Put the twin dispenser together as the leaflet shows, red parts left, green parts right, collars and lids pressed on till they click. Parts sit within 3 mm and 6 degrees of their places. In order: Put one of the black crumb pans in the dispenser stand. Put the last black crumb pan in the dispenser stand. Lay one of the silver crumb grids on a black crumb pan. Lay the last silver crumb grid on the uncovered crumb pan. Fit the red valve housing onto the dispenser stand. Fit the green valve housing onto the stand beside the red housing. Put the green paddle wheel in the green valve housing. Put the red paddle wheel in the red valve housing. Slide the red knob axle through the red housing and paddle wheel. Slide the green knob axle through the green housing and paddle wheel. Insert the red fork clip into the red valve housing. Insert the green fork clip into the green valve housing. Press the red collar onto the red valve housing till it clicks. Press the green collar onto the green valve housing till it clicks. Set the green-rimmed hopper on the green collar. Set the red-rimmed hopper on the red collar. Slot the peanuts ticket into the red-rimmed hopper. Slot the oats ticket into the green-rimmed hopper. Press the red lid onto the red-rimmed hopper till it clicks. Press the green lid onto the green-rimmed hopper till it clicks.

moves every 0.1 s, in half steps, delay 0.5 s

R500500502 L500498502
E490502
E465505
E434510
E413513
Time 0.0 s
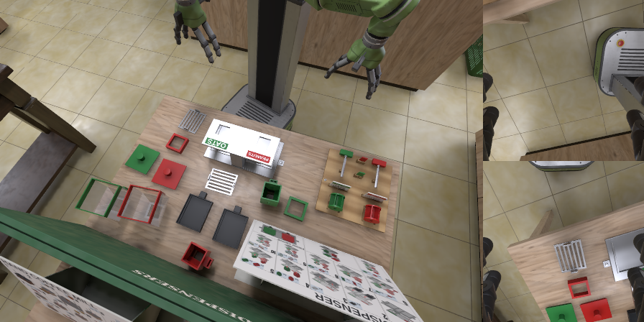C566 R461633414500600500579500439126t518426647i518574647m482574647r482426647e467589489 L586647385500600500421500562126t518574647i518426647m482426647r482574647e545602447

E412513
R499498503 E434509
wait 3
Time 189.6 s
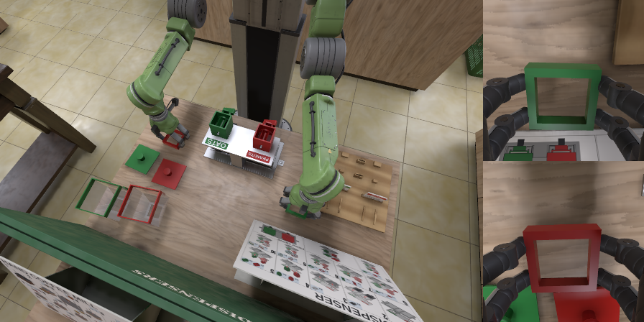C566 R432683356501600500591499458059t518462646i518537646m482537646r482462646e457610429 L543683291500600500592500460059t518536646i518461646m482461646r482536646e549606367

R571412462499502502500 L583418531
R579422464496500501500 L583418529501498498500
R589432468494500502500 L580422528
R601446475494498500500e520478474 L567434525
R607460481494496500500e522484475 L549452520e515484494
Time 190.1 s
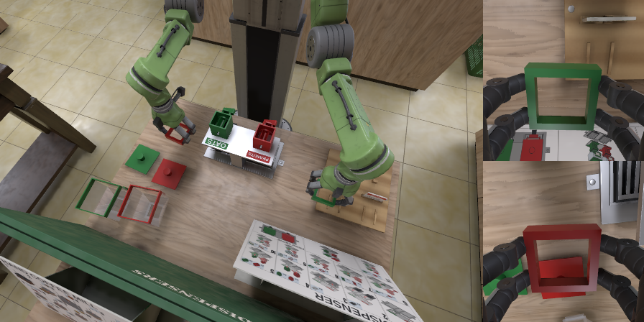C566 R446658348499600503589502455059t518462646i518537646m482537646r482462646e457601422 L564663299499600499592500461059t518536646i518461646m482461646r482536646e555602376

R613474490e527486478 L526474512e509492494
R615484498499494498500e529486478 L510490506e504498493
R617492504501494496500e532490479 Le501498496
R617500510501492496500
R615508512501492496500
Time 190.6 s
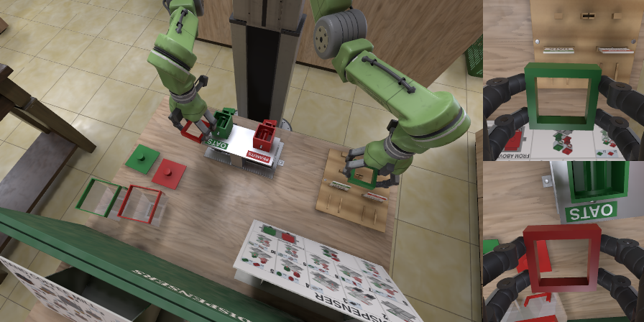C566 R468641339496600498589503455059t518462646i518537646m482537646r482462646e462594415 L583644305500600499593500462059t518536646i518461646m482461646r482536646e559597377

R609514514503492495500
R584522512503494495500
R555526510503494495500
R524518506
R507506504
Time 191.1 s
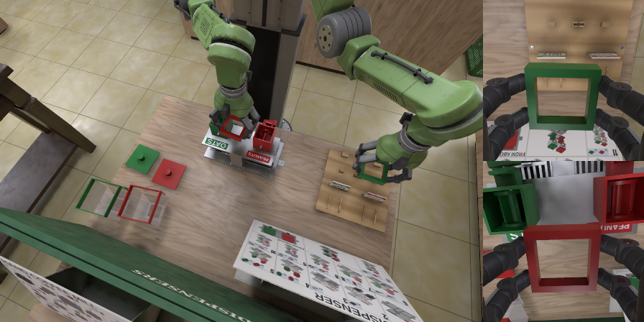C566 R495639339497600498591502459059t518462646i518537646m482537646r482462646e468592410 L585643306500600500593500462059t518536646i518461646m482461646r482536646e560596377

R499500502 L497498503
hold
hold
R499498502
R497504503501500496500
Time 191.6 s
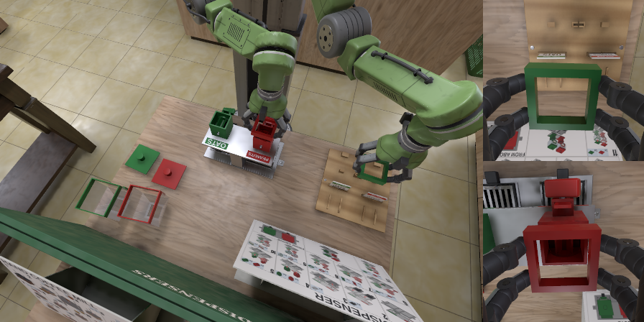C566 R515644341499600500593501464059t518462646i518537646m482537646r482462646e475591407 L585643306500600500593500462059t518536646i518461646m482461646r482536646e560596377

R494514502502500491500
R492520502503500489500
R494518502503500489500
R496514501
R499510502501500498500
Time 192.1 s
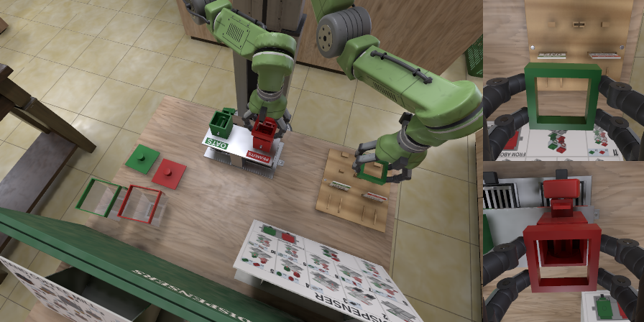C566 R515644341500600500593500464059t518462646i518537646m482537646r482462646e475592407 L585643306500600500593500462059t518536646i518461646m482461646r482536646e560596377

R501506504
R503502505
R504500507498500501500
R503500505499500502500
R501502504497500505500
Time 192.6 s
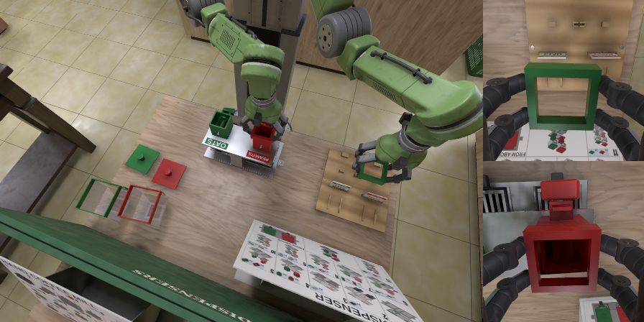C566 R514648341508600502593494464059t518462646i518537646m482537646r482462646e473594407 L585643306500600500593500462059t518536646i518461646m482461646r482536646e560596377

R501506502496500507500
R499508502494500510500
R499508502496500507500
R499506502497500505500
hold
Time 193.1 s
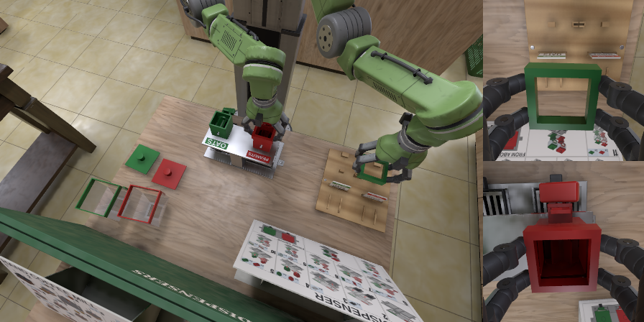C566 R515649341506600502593495464059t518462646i518537646m482537646r482462646e473594407 L585643306500600500593500462059t518536646i518461646m482461646r482536646e560596377

hold
hold
R499508502
R499514502
R499518502
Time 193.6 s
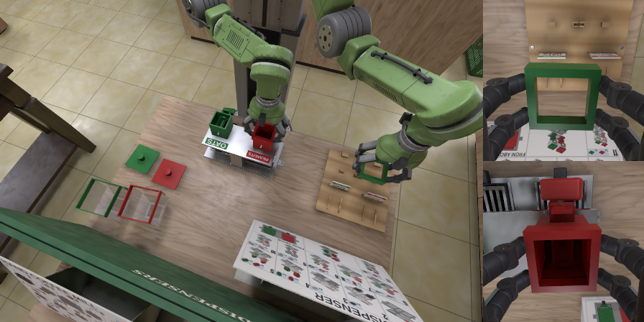C566 R515651341500600499594499465059t518462646i518537646m482537646r482462646e475595408 L585643306500600500593500462059t518536646i518461646m482461646r482536646e560596377

R497522503
R497526503
R497530503
hold
hold
R497520503
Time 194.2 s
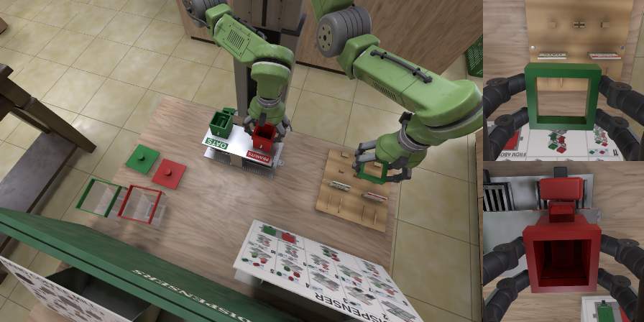C566 R515651341500600498594499465059t518462646i518537646m482537646r482462646e475595408 L585642306500600500593500462059t518536646i518461646m482461646r482536646e560596377

R497510503
R497504503
R497498503
R497494503
R499492502
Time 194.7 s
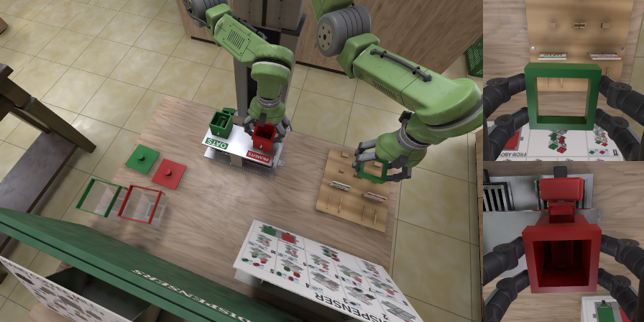C566 R515651341500600498594499465059t518462646i518537646m482537646r482462646e475595407 L585642307500600500593499462059t518536646i518461646m482461646r482536646e560597377

R499492502
hold
hold
hold
R499502502t500519497i500473494m500473494r500528494
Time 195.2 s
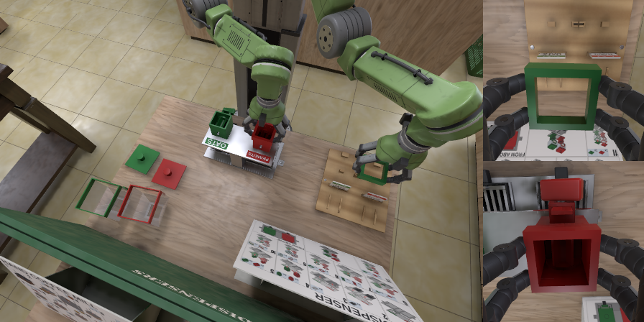C566 R514651341500600499594500465059t518462646i518537646m482537646r482462646e474595408 L585643306500600500593500462059t518536646i518461646m482461646r482536646e560597377

R499504502t500500501i500499500m500499500r500501500
Rt500499500i500501500m500501500r500499500
Rt500499500i500501500m500501500r500499500
Rt500499499i500501500m500501500r500499500
Rt500498500i500502500m500502500r500498500 L494498502
Rt500492500i500509500m500509500r500492500 L473498501502502499500
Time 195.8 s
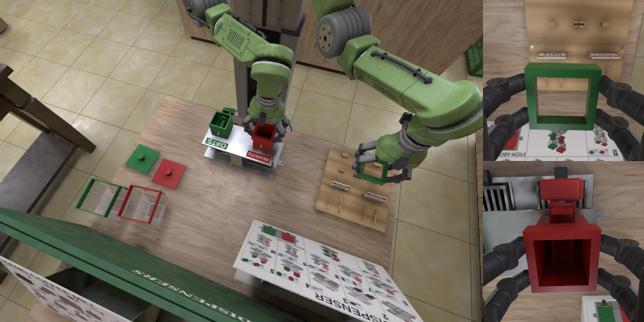C566 R514650341500600499594499465059t518462646i518537646m482537646r482462646e474594408 L585643306500600500593500462059t518536646i518461646m482461646r482536646e560596377

R499496502i500509500m500509500 L444496501504504499500
R499478502t500495500i500507500m500506500 L416494502504504501500
R493458504i500502500r500498500 L397494503504506501500
R472452505 L389494503504506501500
R445458504500502500500 L388494506505504503500
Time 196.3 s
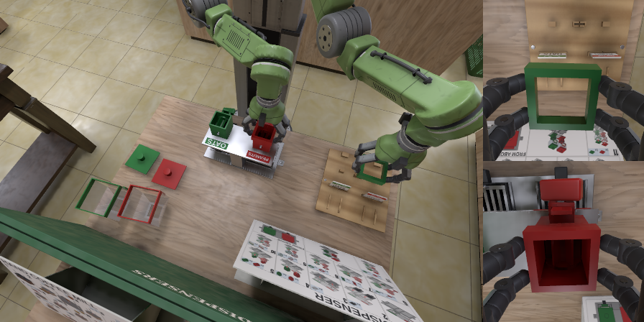C566 R515651341500600499593499465069t518457646i518542646m482542646r482457647e474595408 L583643306500600500592500462059t518536646i518461646m482461646r482536646e559596377

R418464504501502498500 L387492510505502503500
R400470504501502498500e463502523 L388492516503498503500
R391478504 L391490525501494504500
R389482505500502500500 L393488535502492506500
R389484503 L400488546499492504500e487494528
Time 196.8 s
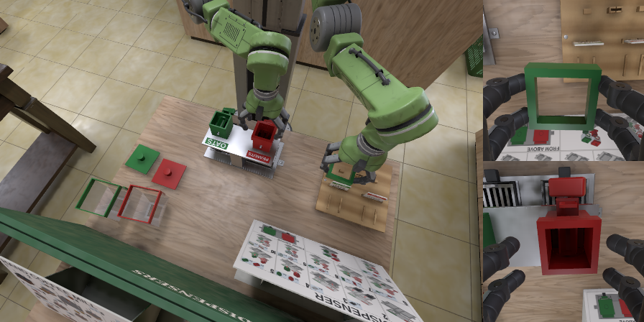C566 R511643341500600499593499464080t518452646i518548646m482548646r482452647e474592408 L561642306501600504591501458059t518536646i518461646m482461646r482536646e554594379

R388488501 L405486555499492504500e490498534
R389494497 L407486562499492502500
R389500495501498502500 L409484568499494502500
R390510492e489502497 L412486572499496502500e499502534
R390516492501498502500e489498497 L414486573499498502500e499510525
